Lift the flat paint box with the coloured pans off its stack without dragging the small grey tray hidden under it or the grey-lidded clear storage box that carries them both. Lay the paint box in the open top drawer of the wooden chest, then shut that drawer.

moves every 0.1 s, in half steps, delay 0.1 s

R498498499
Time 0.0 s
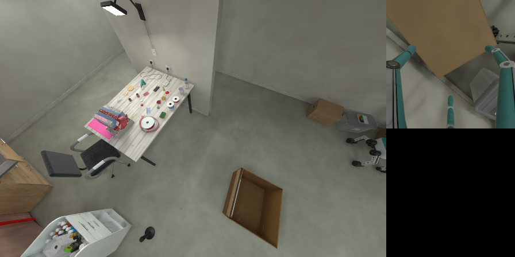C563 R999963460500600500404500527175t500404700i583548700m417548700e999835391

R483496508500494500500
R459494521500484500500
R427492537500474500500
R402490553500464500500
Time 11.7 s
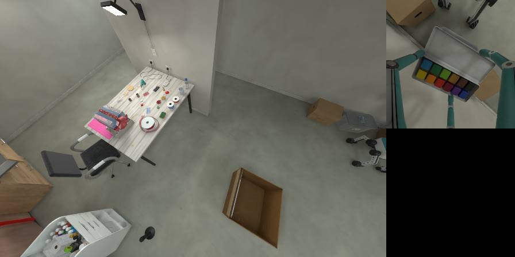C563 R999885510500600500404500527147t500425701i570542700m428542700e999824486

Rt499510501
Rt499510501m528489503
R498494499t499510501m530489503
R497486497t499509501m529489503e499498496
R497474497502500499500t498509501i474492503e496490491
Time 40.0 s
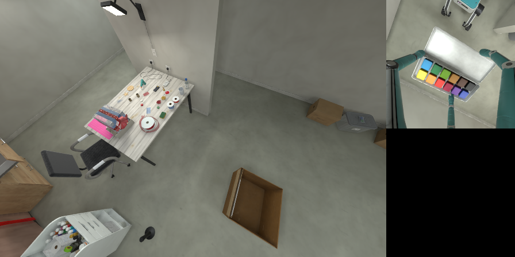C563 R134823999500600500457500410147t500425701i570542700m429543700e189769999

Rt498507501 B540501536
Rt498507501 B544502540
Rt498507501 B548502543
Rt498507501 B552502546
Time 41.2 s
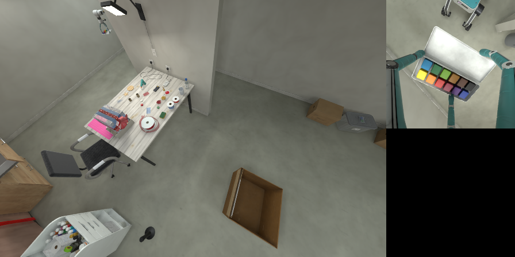C563 R064823961500600500499500400147t500425701i570542700m429543700e088769999

Rt498507501 B572505565
Rt498507501 B573505566
Rt498507501 B574504567
Rt498507501 B574504567
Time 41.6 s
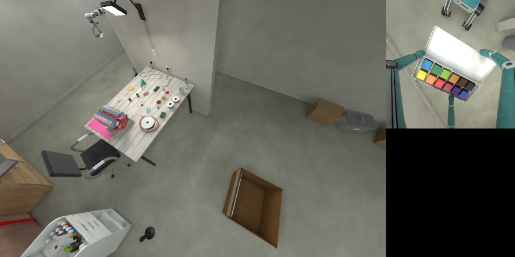C563 R038823933500600500519500402147t500425701i570542700m429543700e045769999

Rt498507501 B574505567
Rt498507501 B574505566
Rt498507501 B573504565
Rt498507501 B571504565
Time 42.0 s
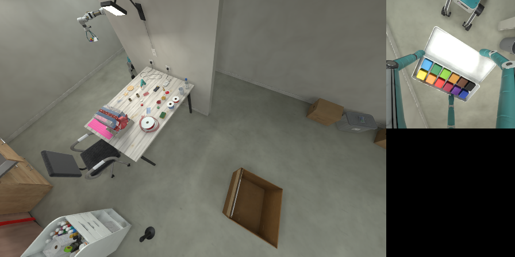C563 R016823895500600500541500409147t500425701i570542700m429543700e000769978

Rt498507501 B570504564
Rt498507501 B569504562
Rt498507501 B567504560
Rt498507501 B564504558
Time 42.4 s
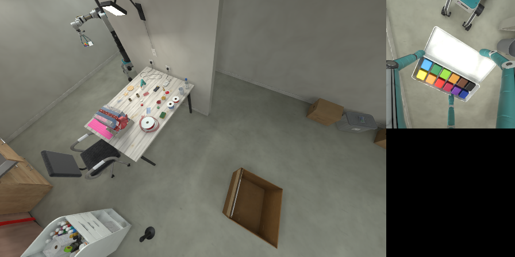C563 R004823861500600500558500418147t500425701i570542700m429543700e000769939

Rt498507501 B562503555
Rt498507501 B559503553
Rt498507501 B556503550
Rt498507501 B552502547
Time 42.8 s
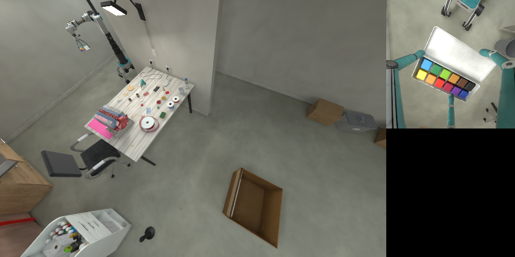C563 R000823829500600500570500429147t500425701i570542700m429543700e000769902

Rt498507501 B548502544
Rt498507501 B545502541
Rt498507501 B541501537
Rt498507501 B537501533
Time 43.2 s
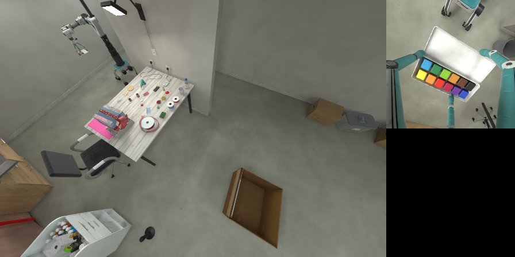C563 R001823804500600500579500439147t500425701i570542700m429543700e000769872

Rt498507501 B533501529
Rt498507501 B528501525
Rt498507501 B523501521
Rt498507501 B519500517
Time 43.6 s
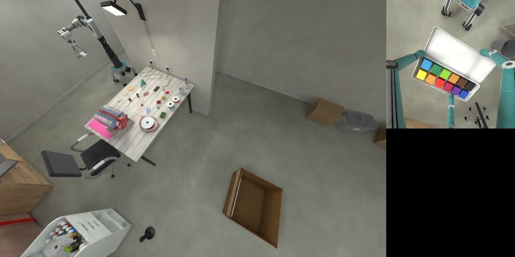C563 R002823788500600500584500446147t500425701i570542700m429543700e000769853

Rt498507501 B514500513
Rt498507501 B509500509
Rt498507501 B504500504
Rt498507501 B503500501
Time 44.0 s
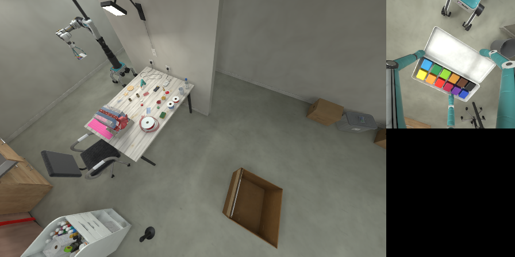C563 R004823782500600500586500449147t500425701i570542700m429543700e000769847

Rt498507501 B505500500
Rt498507501 B509500500
Rt498507501 B514500500
Rt498507501 B519500500
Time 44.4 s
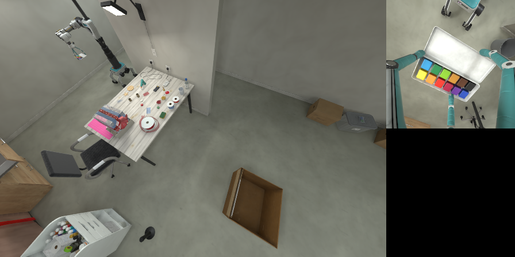C563 R003823780500600500586500449147t500425701i570542700m429543700e000769844

Rt498507501 B523501500
Rt498507501 B528501500
Rt498507501 B532501501
Rt498507501 B536500501
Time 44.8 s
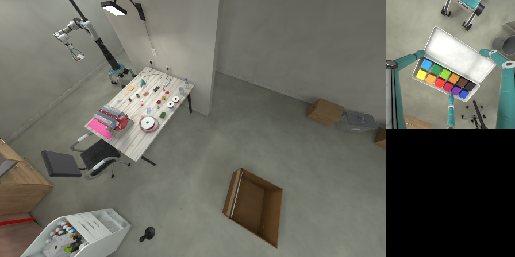C563 R000823772500600500586500449147t500425701i570542700m429543700e000769836

Rt498507501 B540500501
Rt498507501 B544501501
Rt498507501 B548501501
Rt498507501 B551501501
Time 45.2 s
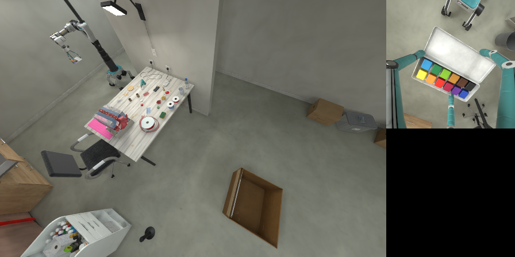C563 R000823756500600500586500449147t500425701i570542700m429543700e000769820

Rt498507501 B555501501
Rt498507501 B558501501
Rt498507501 B560501501
Rt498507501 B563501501
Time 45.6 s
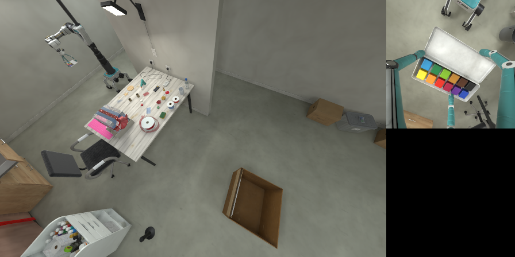C563 R000823732500600500586500450147t500425701i570542700m429543700e000769793

Rt498507501 B565501501
Rt498507501 B567502501
Rt498507501 B569502501
Rt498507501 B571501501
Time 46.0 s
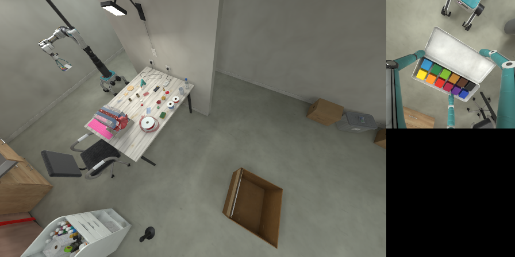C563 R000823707500600500587500450147t500425701i570542700m429543700e000769767

Rt498507501 B572501502
Rt498507501 B574501502
Rt498507501 B574501501
Rt498507501 B574501501
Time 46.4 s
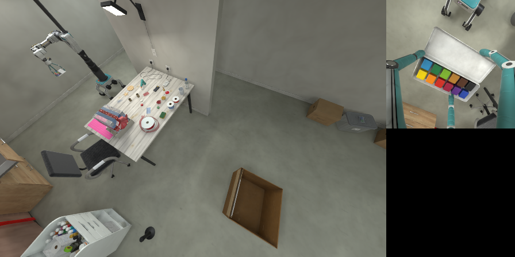C563 R000823679500600500587500450147t500425701i570542700m429543700e000769738

Rt498507501 B575502501
Rt498507501 B575502501
Rt498507501 B574502502
Rt498507501 B573501502
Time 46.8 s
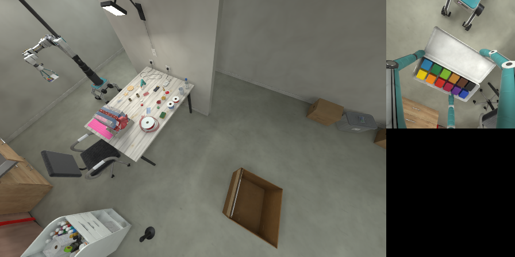C563 R000823649500600500587500450147t500425701i570542700m429543700e000769709

Rt498507501 B572501501
Rt498507501 B571501501
Rt498507501 B570501501
Rt498507501 B568501501
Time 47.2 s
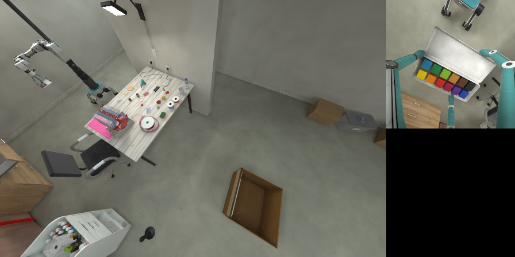C563 R000823621500600500587500451147t500425701i570542700m429543700e000769681

Rt498507501 B565502502
Rt498507501 B563502502
Rt498507501 B561501501
Rt498507501 B558501501
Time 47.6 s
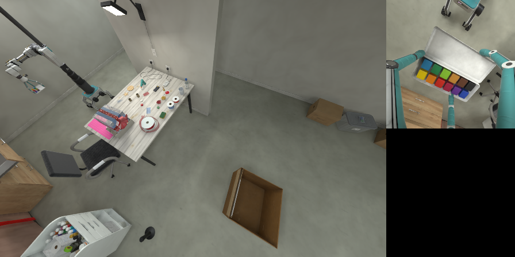C563 R000823596500600500587500451147t500425701i570542700m429543700e000769656

Rt498507501 B555501501
Rt498507501 B552501501
Rt498507501 B548501501
Rt498507501 B544501501
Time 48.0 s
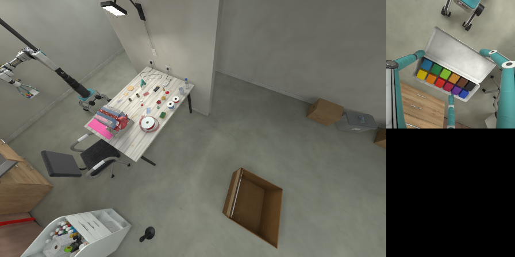C563 R000823577500600500587500452147t500425701i570542700m429543700e000769639

Rt498507501 B541500500
Rt498507501 B537500500
Rt498507501 B533501501
Rt498507501 B528501501
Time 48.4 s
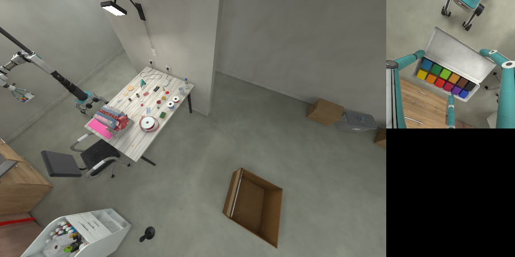C563 R000823561500600500588500452147t500425701i570542700m429543700e000769623

Rt498507501 B524500500
Rt498507501 B520500500
Rt498507501 B515500501
Rt498507501 B510500501
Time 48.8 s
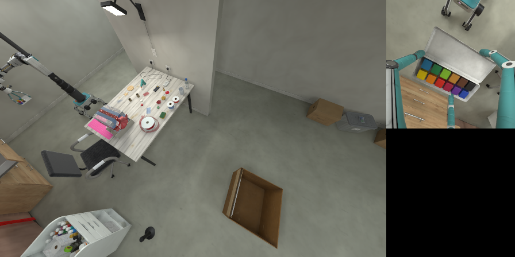C563 R000823551500600500588500452147t500425701i570542700m429543700e000769613

Rt498507501 B506500500
Rt498507501
Rt498507501
Rt498507501
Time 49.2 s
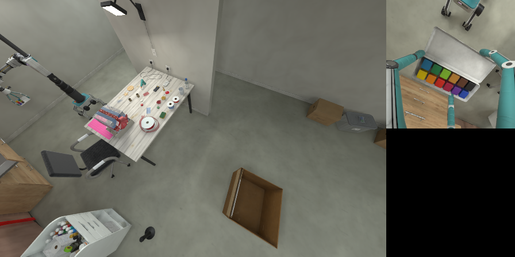C563 R000823548500600500588500452147t500425701i570542700m429543700e000769611

Rt498507501
Rt498507501
Rt498507501
Rt498507501
Rt498507501
Rt498507501
Rt498507501
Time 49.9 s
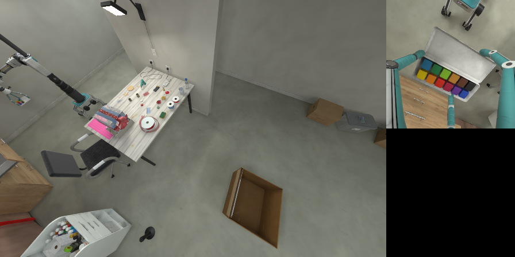C563 R000823549500600500588500452147t500425701i570542700m429543700e000769611

Rt498507501
Rt498507501
Rt498507501
Rt498507501
Rt498507501 B503500500
Rt498507501 B509501500
Rt498507501 B516502500
Rt498507501 B523503499
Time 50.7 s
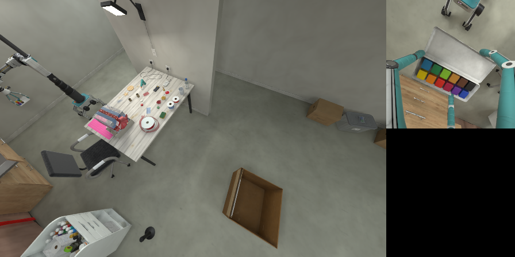C563 R000823545500600500588500452147t500425701i570542700m429543700e000769607

Rt498507501 B530503499
Rt498507501 B537504499
Rt498507501 B543504499
Rt498507501 B549505499
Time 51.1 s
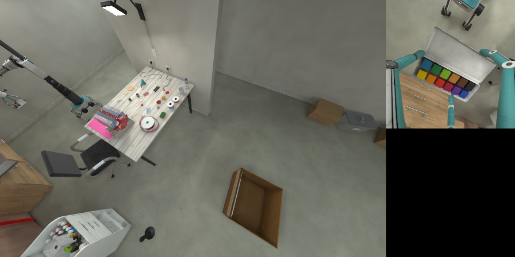C563 R000823531500600500587500452147t500425701i570542700m429543700e000769593

Rt498507501 B554506499
Rt498507501 B558506498
Rt498507501 B562506498
Rt498507501 B566507499
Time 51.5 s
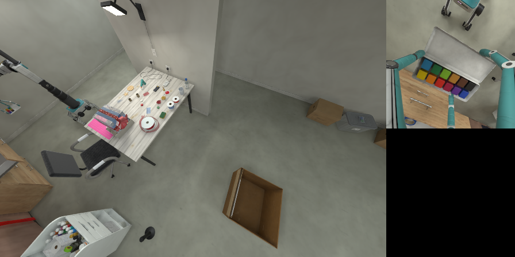C563 R000823508500600500587500451147t500425701i570542700m429543700e000769570

Rt498507501 B568507499
Rt498507501 B570507498
Rt498507501m530489503 B571507498
Rt498507501 B571507498
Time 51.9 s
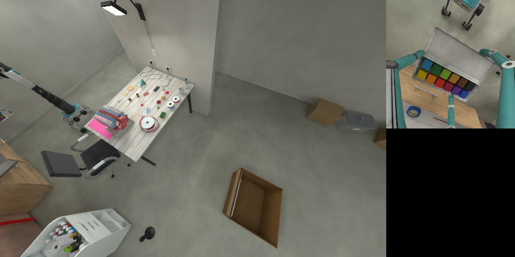C563 R000823480500600500587500451147t500425701i570542700m429543700e000769543

Rt498507501 B570507498
Rt498507501 B569508499
Rt498507501 B567508499
Rt498507501 B564507498
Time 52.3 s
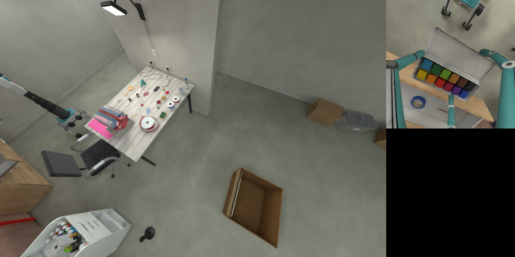C563 R000823455500600500587500450147t500425701i570542700m429543700e000769522

Rt498507501 B560506498
Rt498507501 B556506499
Rt498507501 B552505499
Rt498507501 B546504499
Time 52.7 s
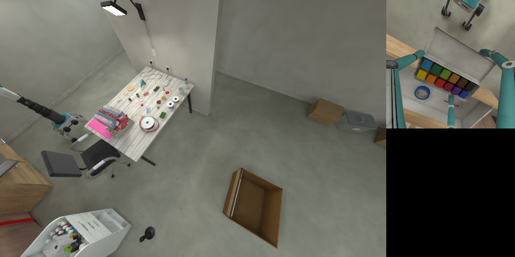C563 R000823429500600500587500450147t500425701i570542700m429543700e000769492

Rt498507501 B540504499
Rt498507501 B534504499
Rt498507501 B527503499
Rt498507501 B520502500
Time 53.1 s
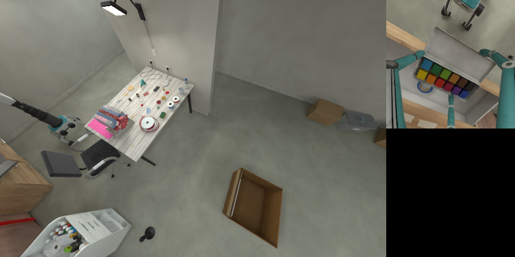C563 R000823415500600500586500450147t500425701i570542700m429543700e000769479

Rt498507501 B513501500
Rt498507501 B506501500
Rt498507501
Rt498507501
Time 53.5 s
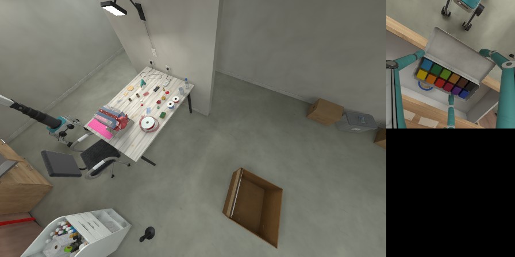C563 R000823412500600500586500450147t500425701i570542700m429543700e000769475

Rt498507501
Rt498507501
Rt498507501
Rt498507501
Rt498507501
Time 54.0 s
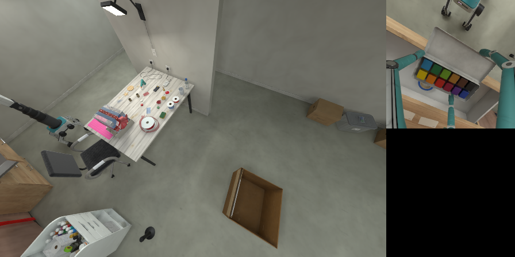C563 R000823412500600500586500450147t500425701i570542700m429543700e000769475

Rt498507501
Rt498507501
Rt498507501
Rt498507501
Rt498507501
Rt498507501
R492500500t498507501e492492506
R466506496t498507501e474474520
R431512493t498507501e459476534
R396518491t498507501e450488546
